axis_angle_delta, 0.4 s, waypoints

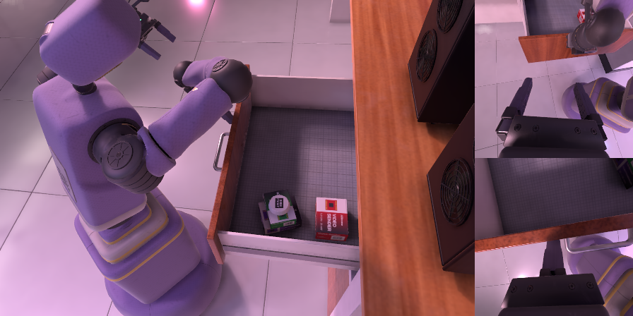R 384 -49 691, 32 -41 -85, -79 -61 0, 0. L 353 173 833, 34 -73 -59, -91 -42 1, 68. Camera 46 -589 1405, 31 49 -82, 76 -64 -10

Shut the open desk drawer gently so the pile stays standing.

right position: 5.2 -6.0 0.0; rotation: -0.80 -0.60 0.00 5.0; gripper: 0.0
left position: 0.0 0.0 0.0; rotation: 0.99 0.07 -0.09 0.1
